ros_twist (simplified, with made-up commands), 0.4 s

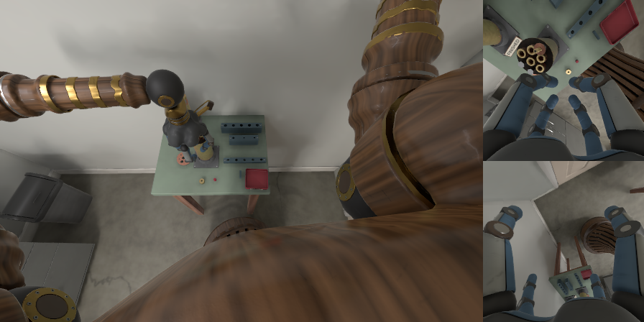R 108 -751 427, 0 0 -100, 0 100 0, 195, tips 0 -110 179, 109 0 179, 0 109 179, -109 0 179. L 461 15 241, 0 0 -100, -35 -94 0, 38, tips 0 29 179, 29 0 179, 0 -29 179, -29 0 178. Base. Camera 93 -25 830, 40 -16 -90, -37 -93 0

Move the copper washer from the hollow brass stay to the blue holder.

right_twist: {linear: {x: 0.000, y: 0.000, z: 0.000}, angular: {x: 0.00, y: 0.00, z: 0.00}}
right_gripper: {position: 0.195}
right_thumb: {thumb_x: 0.000, thumb_y: 0.000, thumb_z: 0.000}
right_index: {index_x: 0.000, index_y: 0.000, index_z: 0.000}
right_middle: {middle_x: 0.000, middle_y: 0.000, middle_z: 0.000}
right_ring: {ring_x: 0.000, ring_y: 0.000, ring_z: 0.000}
left_twist: {linear: {x: 0.089, y: -0.071, z: 0.099}, angular: {x: 0.00, y: 0.00, z: 0.00}}
left_gripper: {position: 0.038}
left_thumb: {thumb_x: 0.000, thumb_y: 0.000, thumb_z: 0.000}
left_index: {index_x: 0.000, index_y: 0.000, index_z: 0.000}
left_middle: {middle_x: 0.000, middle_y: 0.000, middle_z: 0.000}
left_ring: {ring_x: 0.000, ring_y: 0.000, ring_z: 0.000}
cmd_vel: {linear: {x: 0.000, y: 0.000}, angular: {z: 0.000}}
